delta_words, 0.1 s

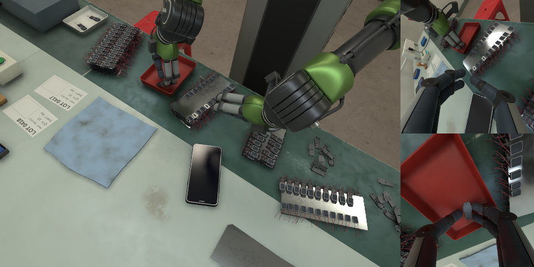R -54 596 573, -4 99 -10, 54 -6 -84, 16, tips 0 -17 145, 12 16 147, -12 16 146. L 97 500 397, -59 60 54, 74 67 7, 7, tips 0 13 146, 12 -11 146, -12 -12 146. Camera 621, 7 84 54, 100 -9 0

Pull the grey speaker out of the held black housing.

R right 1 down 3 near 1 cw 1 close 1t500500500i500500500m500500500 L close 1t500500500i500500500m500500500
